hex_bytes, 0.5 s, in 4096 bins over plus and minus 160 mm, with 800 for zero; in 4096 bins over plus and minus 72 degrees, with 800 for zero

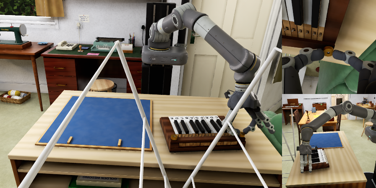R 414 501 750, 10 98 -19, 97 -5 26, 17, tips 0 -22 158, 30 113 166, 0 18 160, -30 113 166. Base. Camera 570, 1 42 91, 100 -3 0

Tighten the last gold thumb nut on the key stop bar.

7F180B8049207B8D67FCA80081C7F38007AF82B8007D07E98007A883D800800800
